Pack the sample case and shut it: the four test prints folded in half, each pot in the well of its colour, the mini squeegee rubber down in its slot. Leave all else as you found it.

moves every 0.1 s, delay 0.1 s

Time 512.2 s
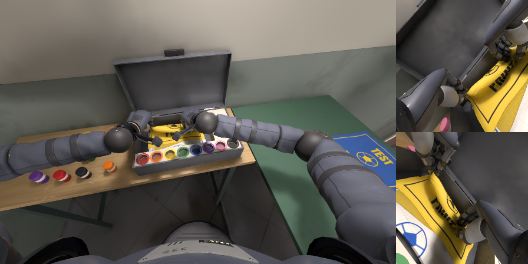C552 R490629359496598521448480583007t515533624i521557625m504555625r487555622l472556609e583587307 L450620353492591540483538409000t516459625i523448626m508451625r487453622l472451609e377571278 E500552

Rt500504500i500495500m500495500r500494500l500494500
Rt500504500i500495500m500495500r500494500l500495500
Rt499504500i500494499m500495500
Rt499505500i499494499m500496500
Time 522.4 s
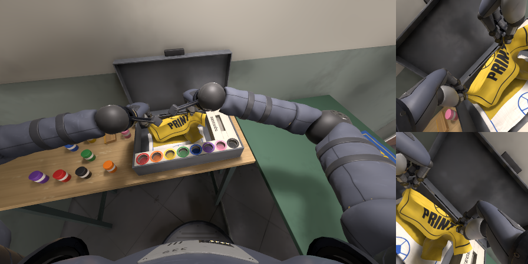C552 R494605360496598520458480588000t515540625i522550626m504549626r487547622l472549609e585574312 L452610349496598521495520402000t516459625i523447626m508451625r487453622l472451609e378564283 E500552

R498513511505500501500 L497514508504500502500e500504500
R499514510505500501500 L497514507504500502500
R499514508505500501500 L498513506505500501500
R500515506504500501500 L499513505504500501500
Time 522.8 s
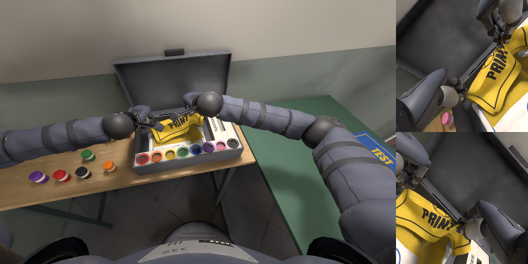C552 R493611364495596526458474587000t515540625i522550626m504549626r487547622l472549609e585578311 L451616353494596527495526404000t516459625i523447626m508451625r487453622l472451609e378567283 E500552

R500515503503500500500 L499513504503500501500
R501516501503500500500 L499513503
R501515499 L499512502502500500500
R502514498502500500500 L499511501
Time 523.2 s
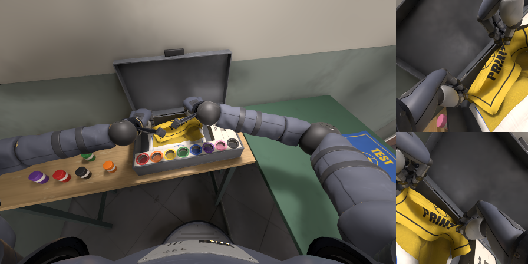C552 R493617366494595531458469586000t515539625i522550626m504549626r487547622l472549609e585582309 L451621355494595531495531405000t516459625i523447626m508451625r487453622l472451609e379570283 E500552

R501512498e502505497 L499509501
R501510498e502503498 L499507501501500501500
R501508499501500500500e502503498 L499505501
R501506500 L500504500501500500500
